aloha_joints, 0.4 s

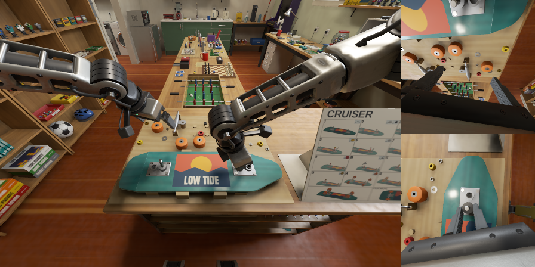R joints 110 17 -124 116 -89 81 168, 366 -131 91, 12 -39 -91, -96 -27 -1, 24. L joints 121 44 -125 117 -101 52 -121, 479 151 170, 45 -14 -88, 31 95 0, 110. Torso joints 453. Base. Head 0 45. Camera 121 0 469, 71 0 -71, 0 -100 0
[2.106, 0.763, -2.189, 2.047, -1.765, 0.904, -2.119, 1.00, 1.920, 0.294, -2.167, 2.019, -1.561, 1.408, 2.926, 0.22, 0.453, 0.000, 0.000, 0.000, -0.002, 0.786]

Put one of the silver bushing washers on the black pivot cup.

[2.107, 0.764, -2.188, 2.047, -1.763, 0.904, -2.120, 1.00, 1.880, 0.267, -2.206, 1.998, -1.603, 1.370, 2.949, 0.19, 0.453, 0.000, 0.000, 0.000, -0.004, 0.784]
